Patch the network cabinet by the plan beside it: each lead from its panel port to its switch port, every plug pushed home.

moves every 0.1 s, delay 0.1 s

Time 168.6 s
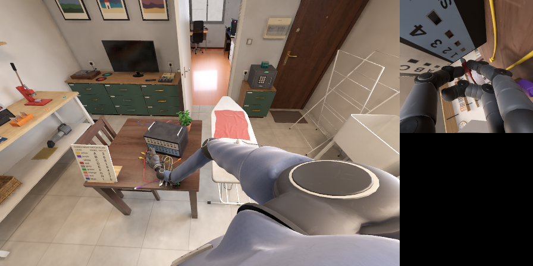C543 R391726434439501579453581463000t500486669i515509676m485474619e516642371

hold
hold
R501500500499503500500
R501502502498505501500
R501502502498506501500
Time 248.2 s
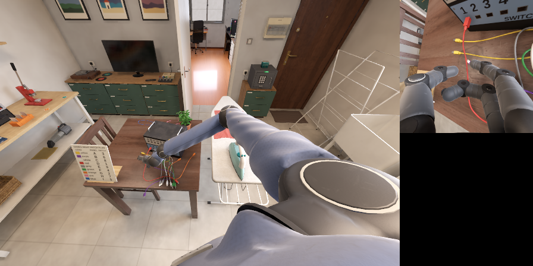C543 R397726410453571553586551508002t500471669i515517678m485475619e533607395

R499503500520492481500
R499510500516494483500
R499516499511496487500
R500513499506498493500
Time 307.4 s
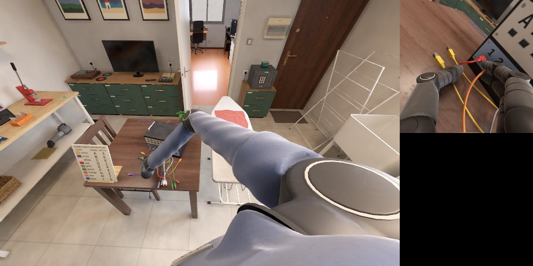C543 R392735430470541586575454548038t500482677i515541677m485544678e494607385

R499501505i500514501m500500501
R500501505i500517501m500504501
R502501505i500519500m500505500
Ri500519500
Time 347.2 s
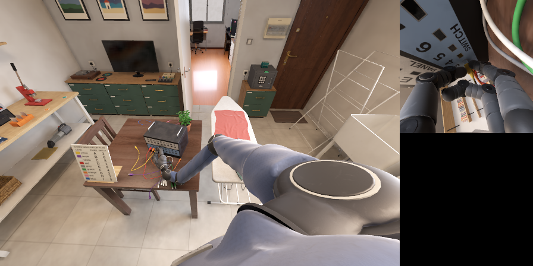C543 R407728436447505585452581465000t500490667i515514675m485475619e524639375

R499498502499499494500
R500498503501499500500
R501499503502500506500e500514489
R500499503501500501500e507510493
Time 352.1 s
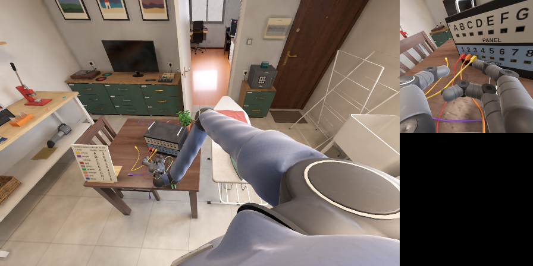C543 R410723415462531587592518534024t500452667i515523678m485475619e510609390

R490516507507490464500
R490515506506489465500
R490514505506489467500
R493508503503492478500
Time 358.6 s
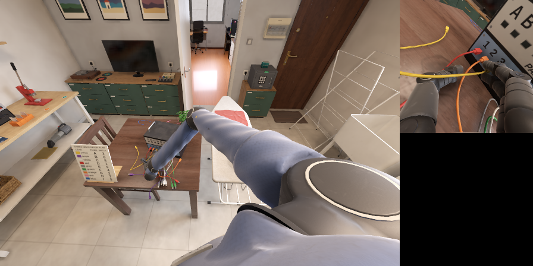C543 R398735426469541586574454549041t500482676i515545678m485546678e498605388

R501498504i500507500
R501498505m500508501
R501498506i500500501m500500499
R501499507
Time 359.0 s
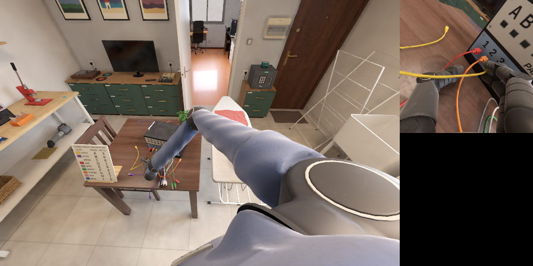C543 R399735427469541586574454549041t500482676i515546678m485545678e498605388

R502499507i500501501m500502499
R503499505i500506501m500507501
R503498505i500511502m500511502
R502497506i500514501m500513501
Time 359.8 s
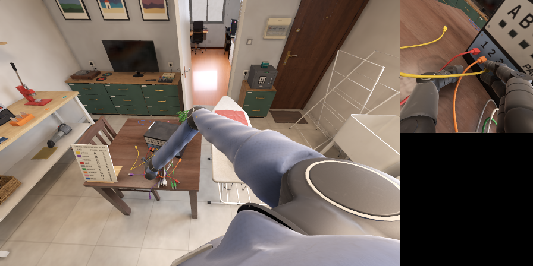C543 R399735429469541586575454548044t500482676i515553679m485544677e498605388

R499499504i500489499m500505502
R499499503i500482498m500506502
R500499502i500481499m500506502
R500499501m500509502
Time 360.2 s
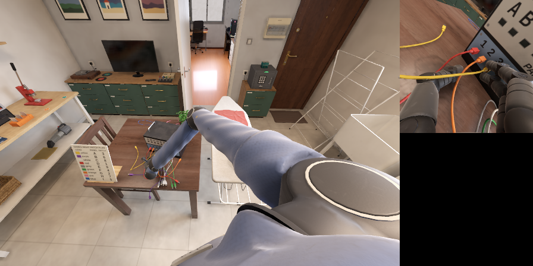C543 R399735429470541586575454548042t500482676i515552678m485542678e498605388

Rm500513502
R499499500m500517501
R498498501
hold
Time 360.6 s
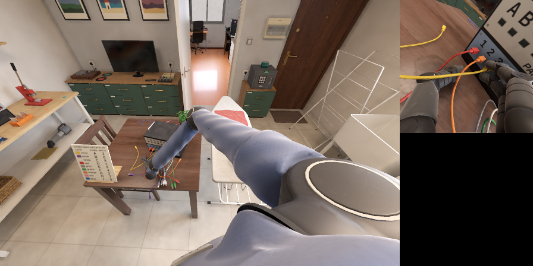C543 R399735429470541586575454548042t500482676i515552679m485542678e498605388

hold
hold
R497498494
R496497487
R502492483
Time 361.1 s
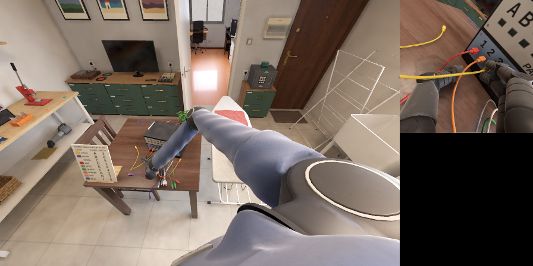C543 R399735428470541586575454548044t500482676i515550679m485547679e497605387

R511488485m500494499
R516491485m500490499
R515498483m500491499
R509502487
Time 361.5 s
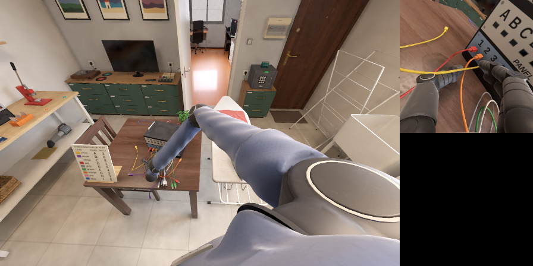C543 R403732421469541585574454549037t500482676i515536677m485548678e501602390

R504501494
hold
hold
hold
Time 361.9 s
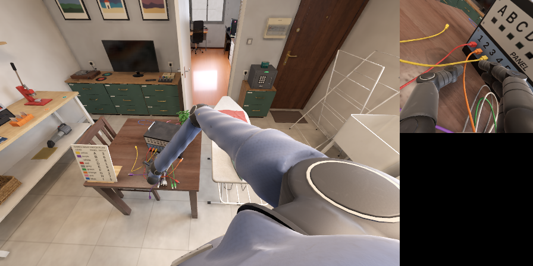C543 R405733419469541586574454549037t500482676i515536677m485547678e501603390

hold
R492497506
R484497513
R484500512
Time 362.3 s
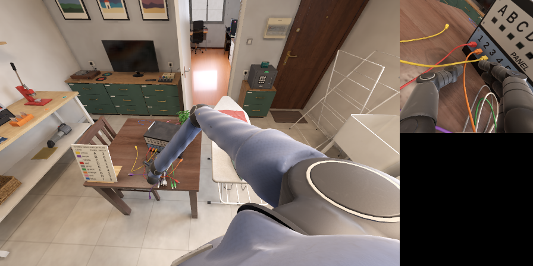C543 R403732421469541586574454549037t500482676i515536677m485547678e499603389

R488505505
R490506501
R491504501
R495502502
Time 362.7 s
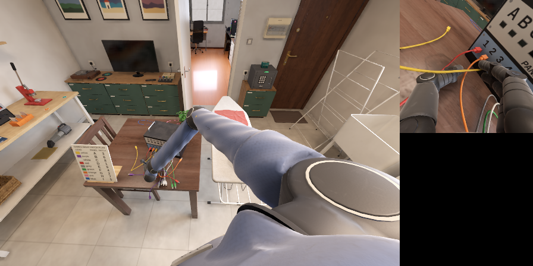C543 R398735424469541586574454549037t500482676i515536677m485547678e496605387

R499500503
R502499504
R502498504e504504500
R501498503e504504500
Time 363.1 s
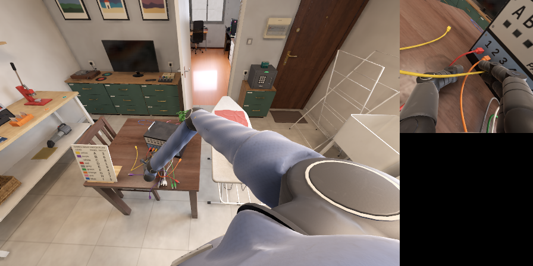C543 R398735426469541586574454549036t500482676i515536677m485547678e497605387

R502498502e502502500
R502497502
R502497503
R502498503
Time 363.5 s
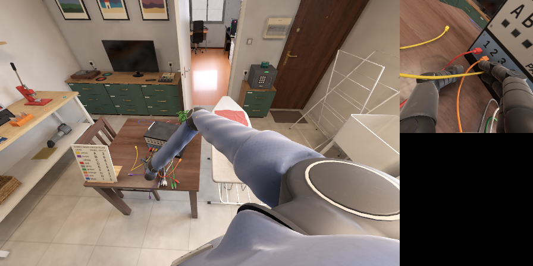C543 R398735427469541586574454549036t500482676i515536677m485547678e498605387

R502498503
R501498502m500502501
R501499502m500505501
R502498502m500507502
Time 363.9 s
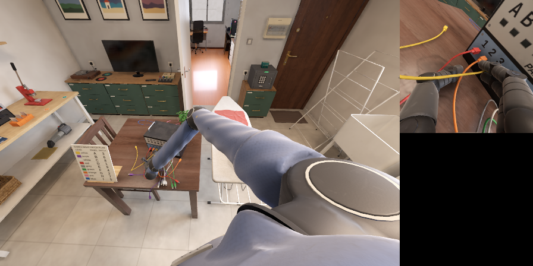C543 R399735428469541586574454549035t500482676i515535677m485544678e498605388

R502497502500500499500m500509501
Rm500509501
R500497500m500506499
R499497500m500500498
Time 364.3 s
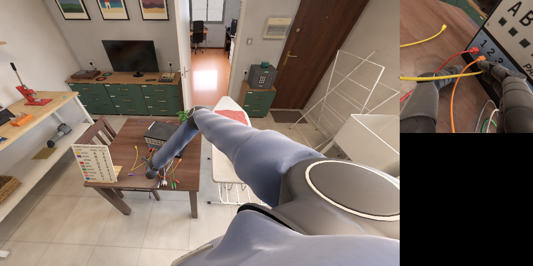C543 R400735429470542586574454549039t500482676i515534677m485552679e499605388

R498498501m500494498
R497499500m500489498
R498500500m500493500
R499501499m500489501
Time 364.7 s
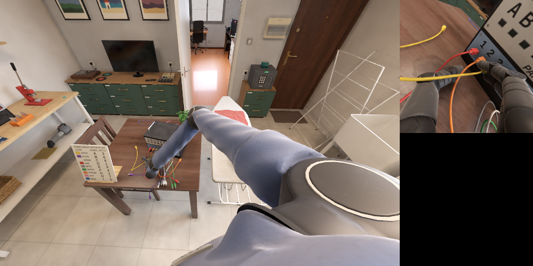C543 R399735430470542586574454549037t500482676i515534677m485550677e498605388

R500501499m500489502
Rm500489502
R501499499m500492501
R500498500m500497500
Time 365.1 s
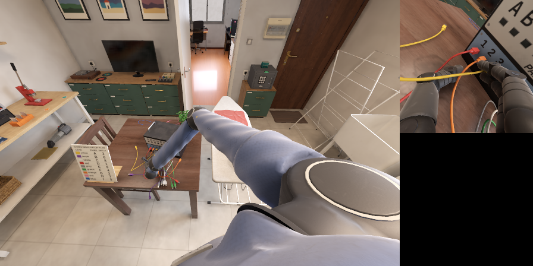C543 R399735430470542586574454549033t500482676i515534677m485541679e498605388

Rm500505499
Rm500510498
hold
hold
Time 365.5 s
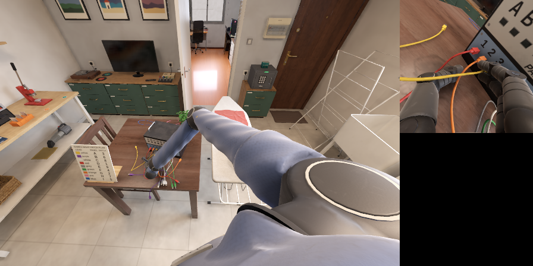C543 R399735429470542586574454549033t500482676i515534677m485540678e498605388

hold
R498497493
R497496485
R503492482m500504501
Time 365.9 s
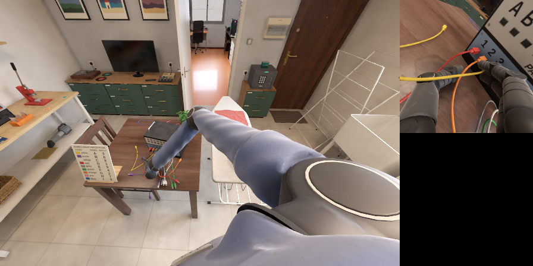C543 R399735428469542586574454549036t500482676i515535677m485546677e498605387

R512488484m500500501
R516491485
R514498484
R509502488m500499500
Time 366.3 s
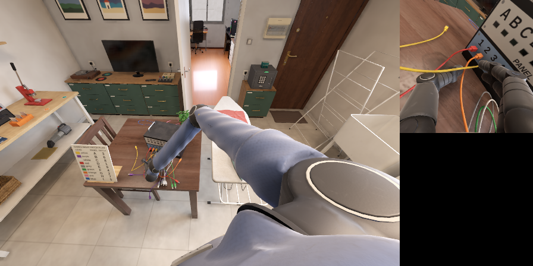C543 R403732421469542585574454549037t500482676i515535677m485547678e501603390

R504501494
hold
R500499498
hold
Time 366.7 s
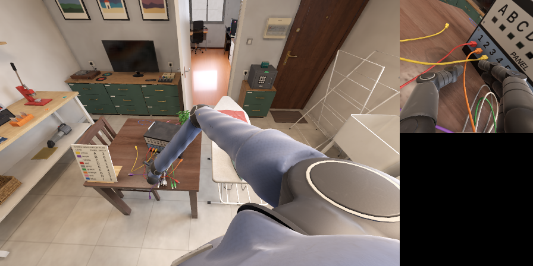C543 R405733419469542586574454549037t500482676i515535677m485547678e501603390

hold
hold
R505486490
R510474481
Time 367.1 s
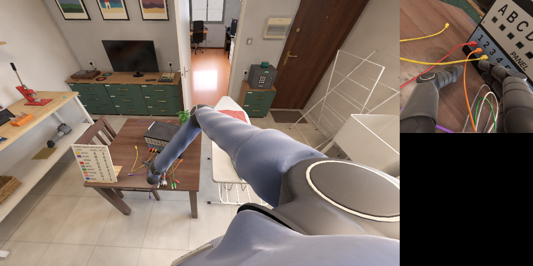C543 R405733419469542586574454549036t500482676i515535677m485547678e502602390

R512468477
R511471478
R506481486
R501492494
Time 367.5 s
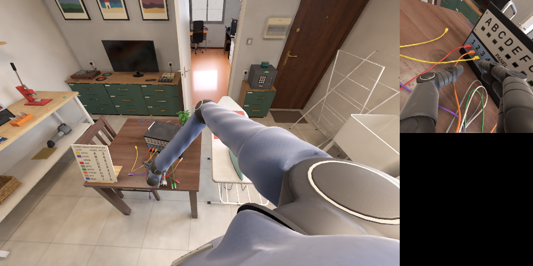C543 R410721410469542585574454549036t500482676i515535677m485547678e509598394

hold
hold
Rt500490500
Rt500483501
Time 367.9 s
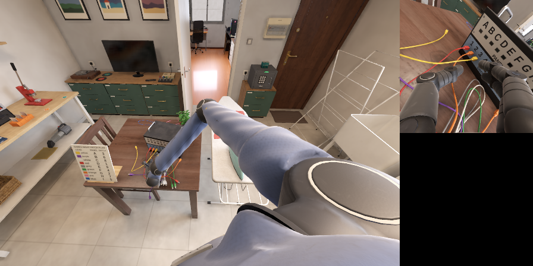C543 R410720410470542585574454549037t500482676i515535677m485547678e509598394

Rt500476504
Rt500475503
Rt500475501
Rt500475499
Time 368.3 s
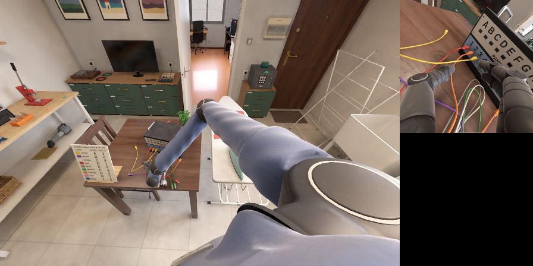C543 R410720410469542586574454549064t500455680i515535677m485547678e509598394

Rt500475497
Rt500481498
Rt500486498
Rt500491499
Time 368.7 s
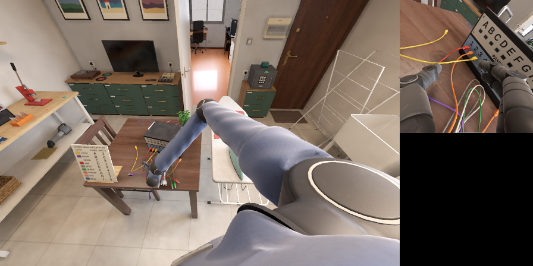C543 R410720410470542586574454549092t500427678i515535677m485547678e509598394

Rt500492499
Rt500493499
R500497497500500501500
R498487486498500503500t500498500
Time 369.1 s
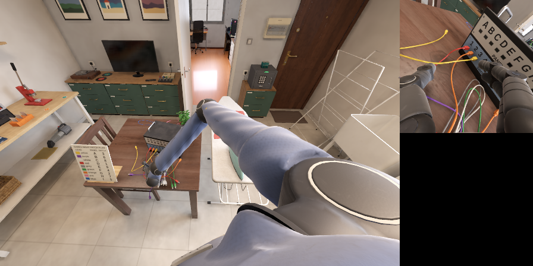C543 R410720410469542586574454549101t500417676i515535677m485547678e509598394

R497477475495501507500
R500478475490502514500
R504486481484502520500
R505492487481503522500
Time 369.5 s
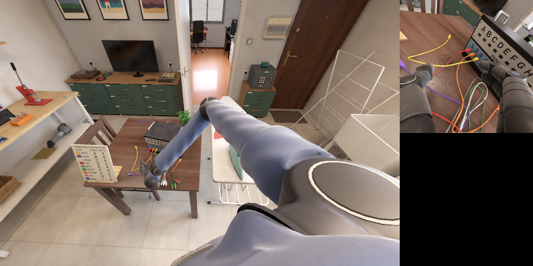C543 R410713401465546581581471551102t500416677i515535677m485547678e515592397

R506496491480505522500
R507499493479506521500
R507499494479506521500
R507500494478508520500
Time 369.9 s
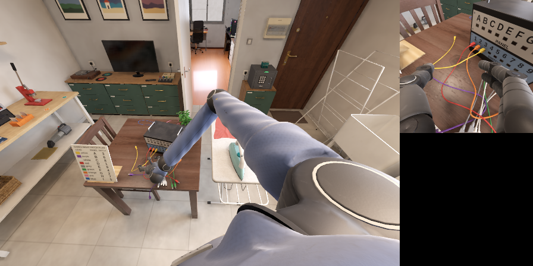C543 R413712397455556569588513547102t500416677i515535677m485547678e527588401

R508500493478509519500
R509500494478510518500
R507500494477510518500
R507500494477511517500e544514495
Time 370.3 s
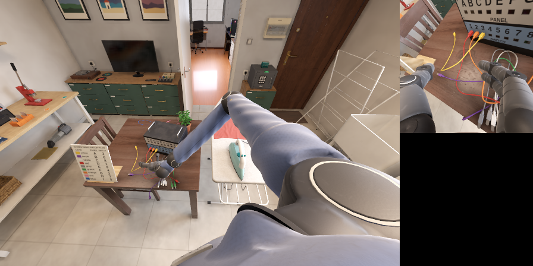C543 R415713395448563557585548524102t500416677i515535677m485547678e547595400

R507500494477512516500
R507500494477514514500
R507501494477514513500
R507500494477515513500
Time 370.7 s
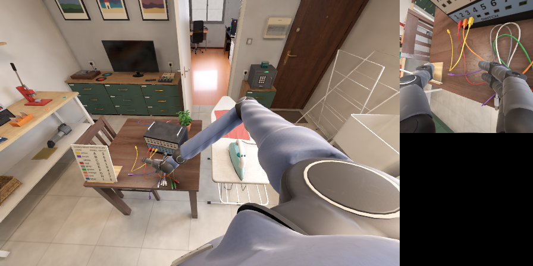C543 R418713392444569546573568488102t500416677i515535677m485547678e561600397

R508500494477516512500
R507500493478516510500e521507494
R507500494478517509500e518506494
R506500494478518509500e516507494
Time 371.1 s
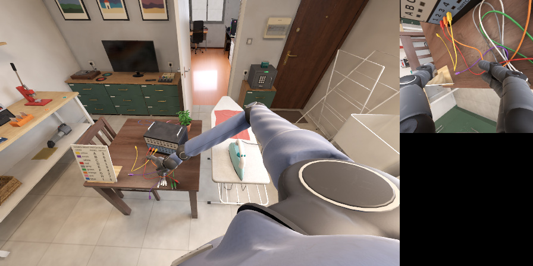C543 R421714390442573536554568450102t500416677i515535677m485547678e570604394

R508501493477519508500e516507494
R507500493478519507500e514507494
R507500493478519507500e513506494
R507500494479520506500
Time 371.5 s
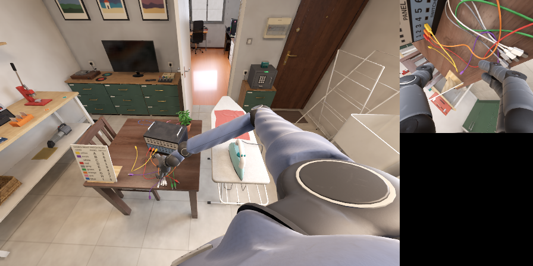C543 R424715387442577527528550418102t500416677i515535677m485547678e576608392

R507500494479521505500
R506500493479521504500
R506500493480521503500
R507500492480522503500
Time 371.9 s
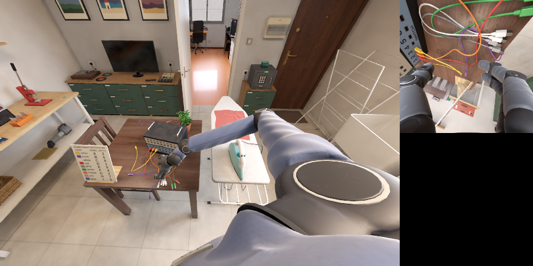C543 R427715385444580520497522403102t500416677i515535677m485547678e579611389

R507500493480523502500e504504497
R507500493480523501500e502503498
R506500493481523501500e501504498
R506500493482523500500
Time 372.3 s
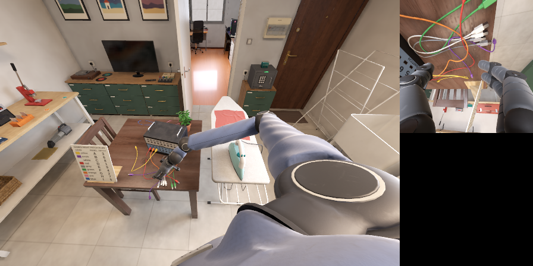C543 R430716382447584515463493407102t500416677i515535677m485547678e581613388

R507500492482523499500
R507500492482524499500
R507501492483525498500
R506500492484525497500
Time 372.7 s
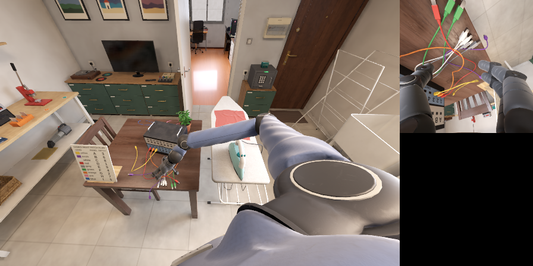C543 R434717379452587509434472430102t500416677i515535677m485547678e581616387

R506499492484525496500e491502501
R507500492484525495500e490501502
R507500493485526494500e489504501
R508503491486526494500e488506500
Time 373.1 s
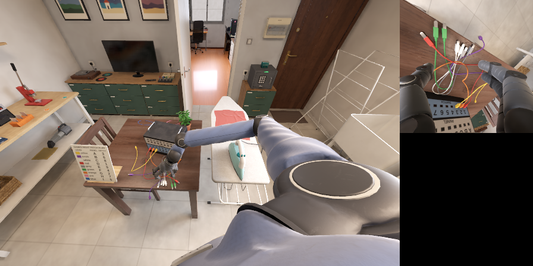C543 R437717376460592505413464467102t500416677i515535677m485547678e577618387

R508506490488525493500
R507515491492518494500
R505522493496510496500
R503517496498504499500
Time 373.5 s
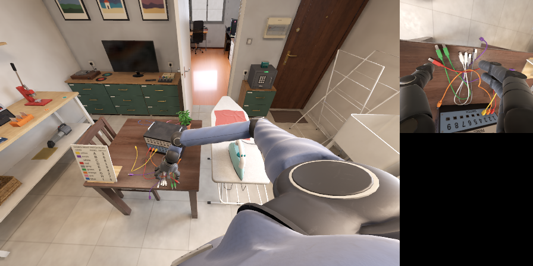C543 R441723373469595502405469501102t500416677i515535677m485547678e573622386

R501506498
R501500499500500500500
R500499498
hold
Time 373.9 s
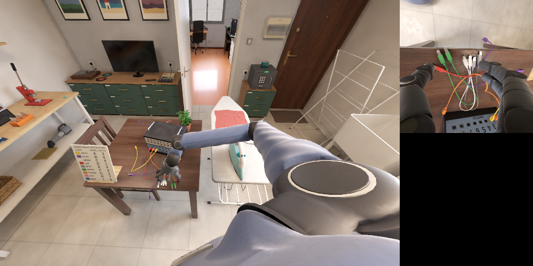C543 R441726372469595501405469503102t500416677i515535677m485547678e573623385

hold
hold
R497504496
R496509494
R497510494
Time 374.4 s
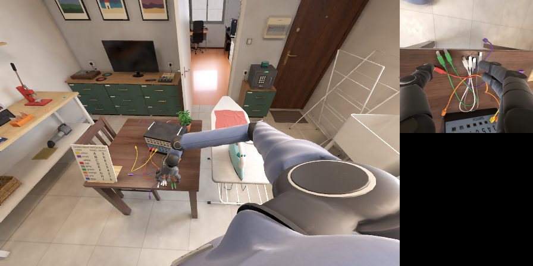C543 R440728371469595501405469503102t500416677i515535677m485547678e572624384

R499508498
R500507499
R500507498
R500507498
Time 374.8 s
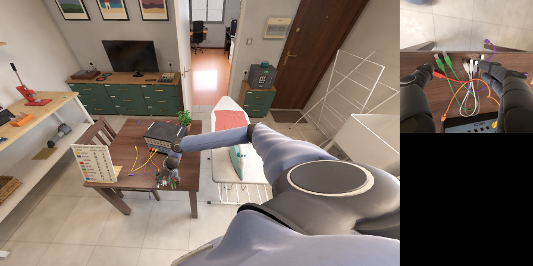C543 R440732371469595501405469503102t500416677i515535677m485547678e572626383

R500507499
hold
hold
hold
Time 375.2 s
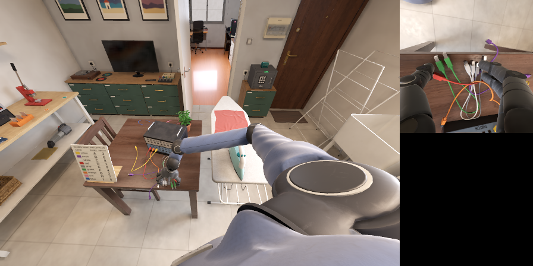C543 R440734371469595501405469503102t500416677i515535677m485547678e572627383

hold
R499500499
R499501498
R500501498
Rt500499500
Rt500495499
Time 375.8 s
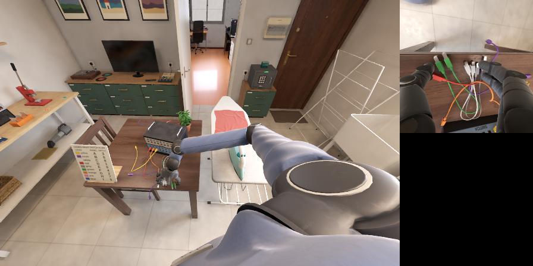C543 R440735371470595501405470503102t500416677i515535677m485547678e572627383

Rt500491498
Rt500489496
R500500499t500490496
R500501499t500495497
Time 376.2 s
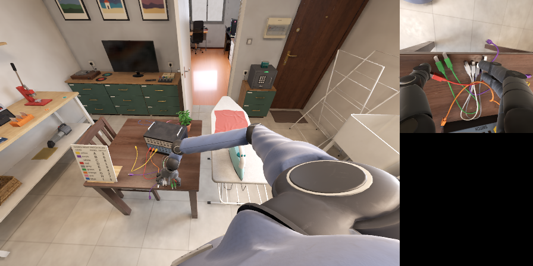C543 R440735371470595501405470503112t500406674i515535677m485547678e572627383

Rt500502500
Rt500510503
Rt500516505
Rt500521507
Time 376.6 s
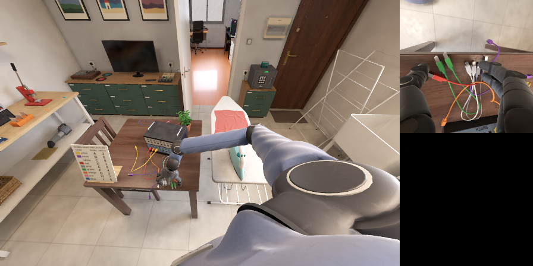C543 R440735371470595501405470503108t500411674i515535677m485547678e571627383

R498500499t500520506
R498501501t500513505
R498501503t500502502
R497501509t500492499e502496502
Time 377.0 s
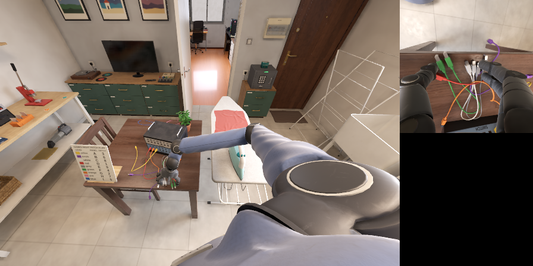C543 R440735372471596501404471503094t500425680i515535677m485547678e570627383

R496501514t500481494e502496502
R498502520t500476490
R500501521t500479490
R501500523t500485491
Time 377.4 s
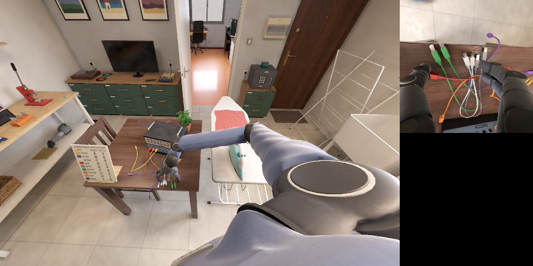C543 R439735379471596501404471504117t500402672i515535677m485547678e570625384

R501499522t500499498
R501499522t500515505
R502498521t500531511
R502498519t500529509
